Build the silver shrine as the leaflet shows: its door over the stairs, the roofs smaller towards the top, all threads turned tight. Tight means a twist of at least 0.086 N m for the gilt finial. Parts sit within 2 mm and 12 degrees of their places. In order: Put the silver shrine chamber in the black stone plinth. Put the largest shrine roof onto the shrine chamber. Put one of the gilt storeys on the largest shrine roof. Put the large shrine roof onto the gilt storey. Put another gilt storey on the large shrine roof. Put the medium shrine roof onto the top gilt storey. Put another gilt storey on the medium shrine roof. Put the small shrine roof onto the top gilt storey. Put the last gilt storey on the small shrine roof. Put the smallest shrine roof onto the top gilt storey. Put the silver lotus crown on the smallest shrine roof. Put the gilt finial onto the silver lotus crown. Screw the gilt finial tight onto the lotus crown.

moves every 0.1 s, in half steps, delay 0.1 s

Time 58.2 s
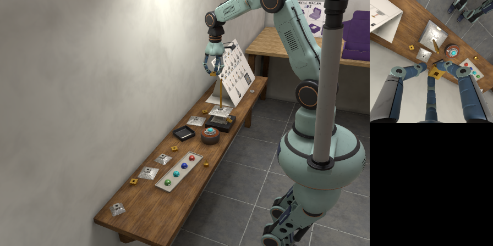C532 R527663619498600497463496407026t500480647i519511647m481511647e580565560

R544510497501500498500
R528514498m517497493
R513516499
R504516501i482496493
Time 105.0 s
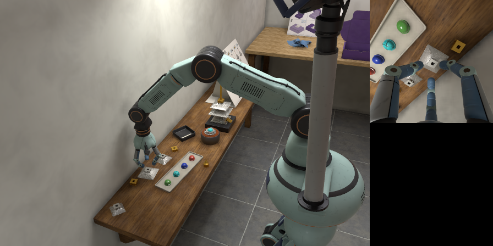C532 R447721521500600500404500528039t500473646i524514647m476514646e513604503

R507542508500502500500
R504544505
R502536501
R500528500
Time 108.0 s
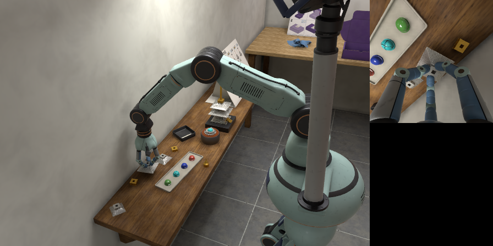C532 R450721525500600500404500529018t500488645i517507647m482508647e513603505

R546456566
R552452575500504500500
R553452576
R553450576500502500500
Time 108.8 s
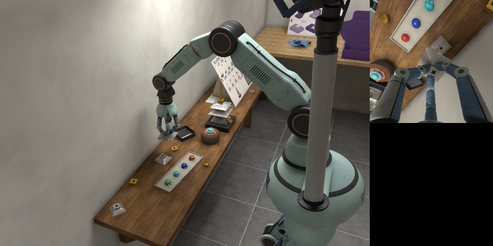C532 R472700556499600499406499534018t500488645i517508647m481508647e532586519

R555452577500502497500
R553450576500504497500
R553450576500504500500t500503499m513496494
R555450577
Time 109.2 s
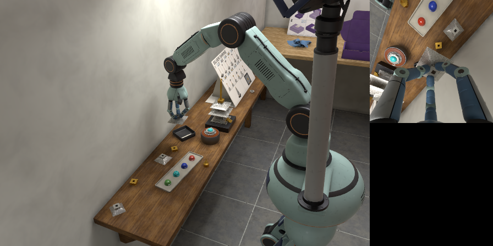C532 R483690573499600499407499536018t500488645i516508647m481508647e540582525

R555450577500502500500
R553450576501504498500
R553450576501504498500
R553450576500504500500
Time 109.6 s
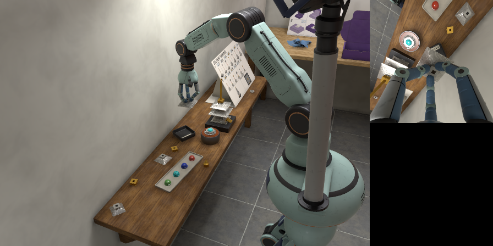C532 R497677593499600499408499538018t500488645i517508647m482508647e548580530

R553452576i487496494m513497495
R553452576500502500500
R554450579500504500500
R554450579
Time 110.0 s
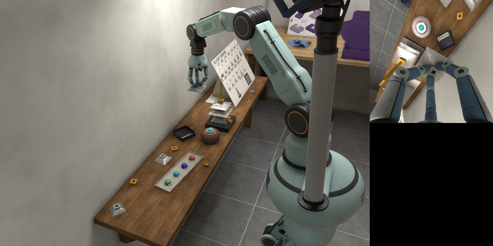C532 R507668607498600498408499540018t500488645i517508647m482508647e554582537

R553450576501504498500
R551454572
R542462561500502500500
R531472545
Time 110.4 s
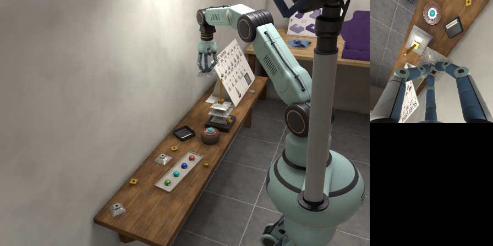C532 R518657623498600498409499542018t500488645i517508647m482508647e558588546

R517484525
hold
R500500500t500502499
hold
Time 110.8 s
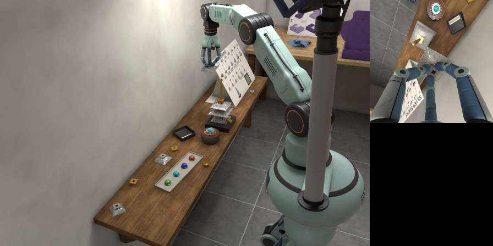C532 R521656626498600498409499542018t500488645i517508647m482508647e559590548

hold
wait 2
R518502486
R536504472
R544506463
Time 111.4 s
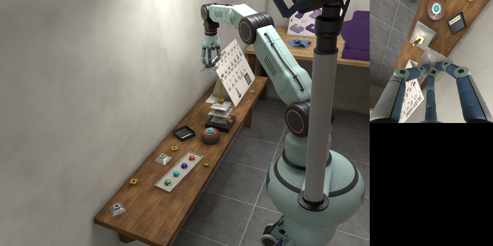C532 R523656624498600498409499542018t500488645i517508647m482508647e561585545

R544510463
R541516468
R533520475
R522520484
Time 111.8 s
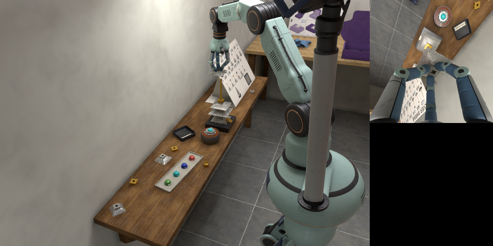C532 R533660616498600498409499542018t500488645i517508647m482508647e566576538

R509518494500498500500
R501516498
R500514500
R500514500
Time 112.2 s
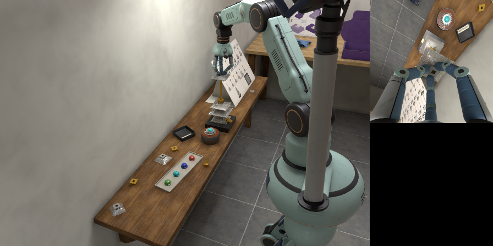C532 R534663615498600498409499541018t500488645i517508647m482508647e566576538

R500514500
hold
hold
hold
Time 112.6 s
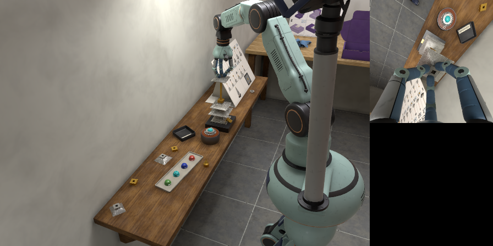C532 R534665615498600498409499541018t500488645i517508647m482508647e566576539

R500510500
R500520500
R500524500m513496494
R500526500i486497494
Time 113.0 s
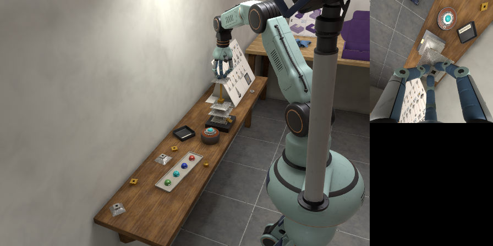C532 R534668615498600498409499541018t500488645i517508647m482508647e565577539

R500534500
R500544500t500502499
R499558502
R499566502
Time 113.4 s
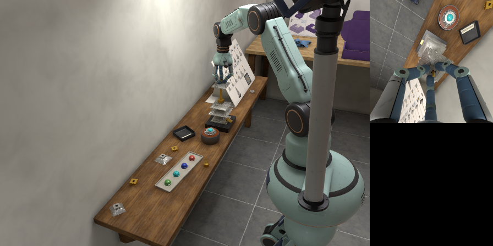C532 R534678615498600498409499541018t500487645i517507647m482508646e564580542

R499566502m513497495
R500560500
R500546500i486497494
R499534502
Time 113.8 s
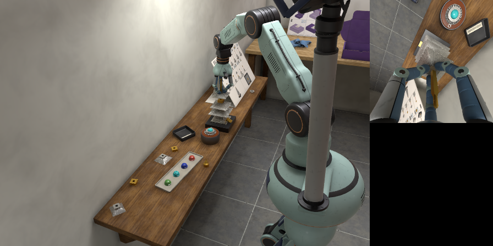C532 R534690615498600498409499541018t500487645i517507647m482508646e563585546

R499518502
hold
hold
Rt500502499i489498495m510498496
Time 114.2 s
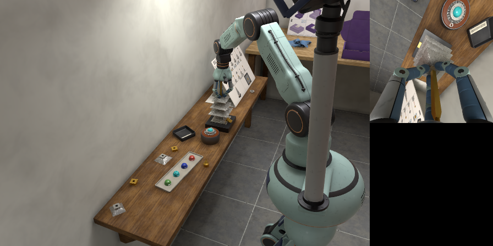C532 R534693615498600498409499541018t500487645i517507647m482507646e562586546

Rt500501500i496499499m503499499
Rt500499500i501501500m499501500
R500502500t500497500i503502500m497502500
Rt500495500i504503500m496503500
Rt500487501i507507500m492507500
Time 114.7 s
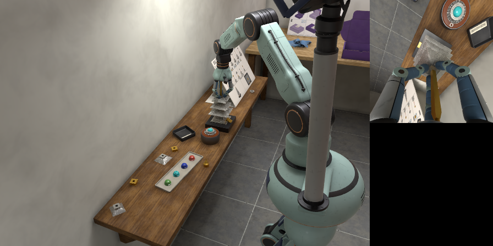C532 R534694615498600498409499541024t500484646i520508647m479509646e562586547

Rt500489501i505505500m496505500
Ri503504500m499503500
Ri500501500
hold
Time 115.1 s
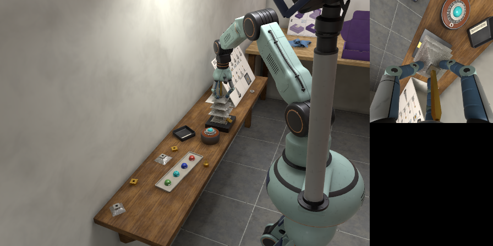C532 R534694615498600498409499541039t500473647i524513647m476514647e562586547

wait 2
R500472500t500498500i502501500m498501500
R500442500
R500418500t500498500
R500402497
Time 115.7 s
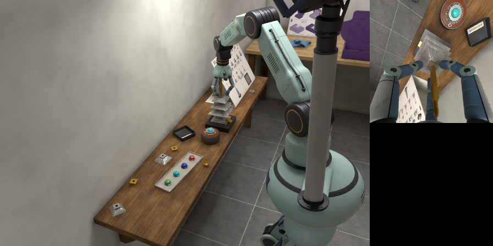C532 R534685615498600498409499541042t500471647i525514647m475514647e564581543

R496396492
R489402482
R470448456499498502500
R450498429499496502500
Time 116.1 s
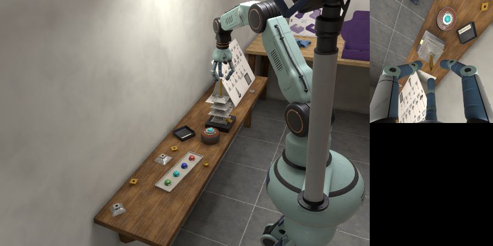C532 R532664613498600499409498541043t500471647i526514647m474515647e565574535

R442526416500496500500
R442532416500496500500
R442534416500496500500
R441536415500496500500
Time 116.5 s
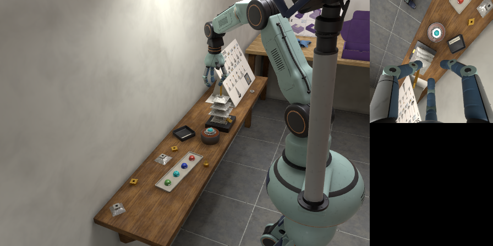C532 R518671592498600499408498538043t500471647i526514647m474515647e561569526

R438534415499494502500
R437536417500494503500
R435536420
R433536422500496500500
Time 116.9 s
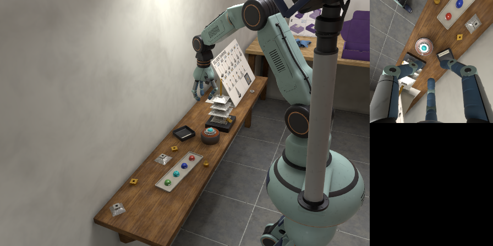C532 R506677576497600500406497535043t500471647i526514647m474515647e555568519

R434538424499496502500
R429540424500496503500
R428538425500496503500
R429538428499494502500
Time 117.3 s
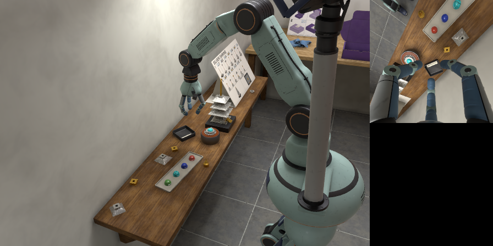C532 R489687557497600501405497532043t500471647i526514647m474515647e546571514

R429538428
R429538428502496501500
R429540428502496501500
R429540428500496503500
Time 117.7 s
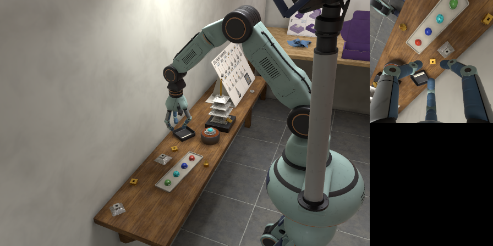C532 R474695541497600501404497529043t500471647i526514647m474515647e536577510

R426540429500494503500
R427538430
R429538431500496503500
R427538427500496503500
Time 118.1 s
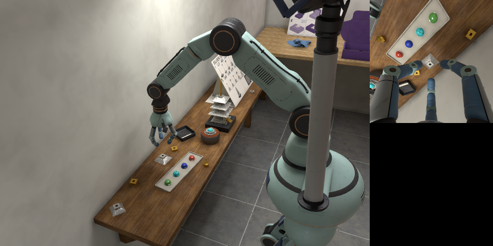C532 R460703527496600502404496526043t500471647i526514647m474515647e525586504

R429538428500496503500
R429540428500496503500
R429542431502496501500
R434546434502494501500
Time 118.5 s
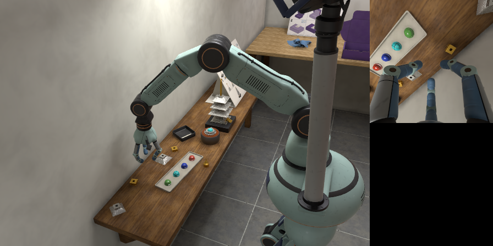C532 R442713510495600503403495523043t500471647i526514647m474515647e514598496

R456552455
R478554479
R492534494499498502500
R498512499
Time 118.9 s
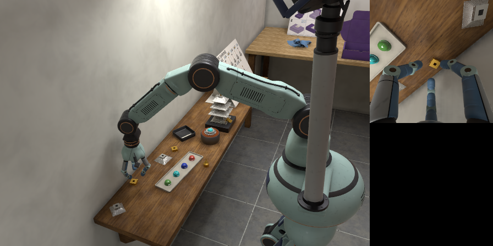C532 R435723503495600503402495521043t500471647i526514647m474515647e508609493

hold
hold
hold
hold
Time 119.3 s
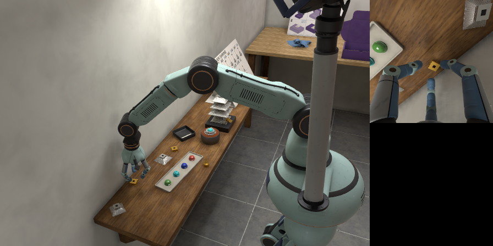C532 R435723503495600502402494520043t500471647i526514647m474515647e508609493

hold
R499520512
R496540522
R497544518
R500536507
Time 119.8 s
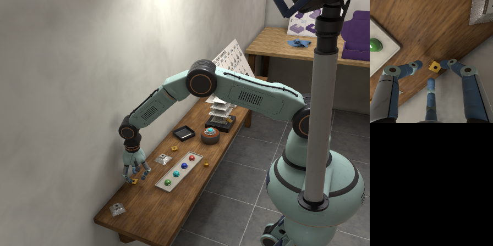C532 R435731506495600502402495520043t500471647i526514647m474515647e507614495

R499530502502498501500
R500524500
R500514500
R500506500
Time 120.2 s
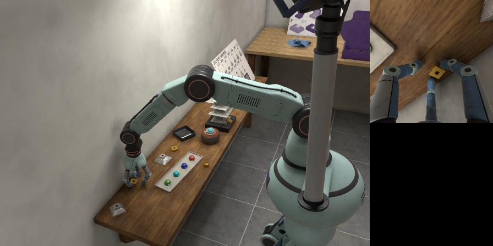C532 R435735507495600503402494519043t500471647i526514647m474515647e505618495

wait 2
Rt500505500i494497500m504498500
hold
Rt500505500m504498500
Rt500505500i494497499m505498500
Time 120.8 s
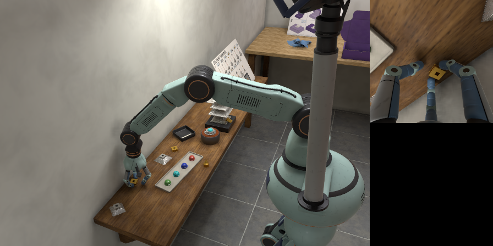C532 R435735507495600503402494519035t500475647i521512647m477513647e505618495

Rt500505500i494497500m504498500
Rt500505500i497499500m502499500
Rt500505500i500500499m500500499
Rt500505500
